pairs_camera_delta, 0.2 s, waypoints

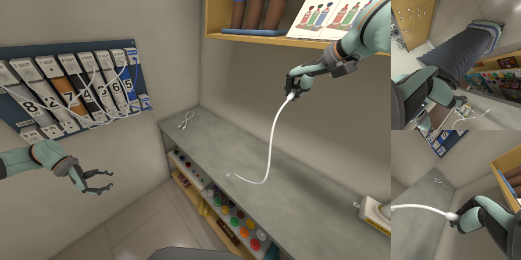R 285 -96 386, 16 71 69, -43 -58 69, 0, tips 9 36 102, 15 41 103, 5 37 53. L -310 179 470, 83 7 55, -18 -90 39, 25, tips 13 -20 104, 18 -59 105, 3 -58 105. Base. Head 4 38. Camera 1504, 0 -77 -64

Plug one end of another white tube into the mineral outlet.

R: position x=+0 y=+0 z=+0 rotation rx=+0.0 ry=+0.0 rz=+0.0 thumb thumb_x=+8 thumb_y=+21 thumb_z=-10 index index_x=+4 index_y=-19 index_z=-11 middle middle_x=+0 middle_y=+0 middle_z=+0 | L: position x=+0 y=+0 z=+0 thumb thumb_x=+0 thumb_y=+1 thumb_z=+0 index index_x=+0 index_y=-1 index_z=+0 | base forward=+0 left=+0 turn_left=+0.0
